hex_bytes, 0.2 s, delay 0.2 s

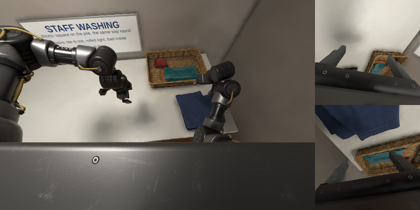R 284 582 444, 5 91 41, -100 7 -3, 110. L -167 573 377, 6 94 34, -16 -33 93, 110. Base. Head 0 63. Camera 818, 0 89 46, 100 0 0

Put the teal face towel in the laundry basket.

80080080080080080000D800800800800800800000800800800800800
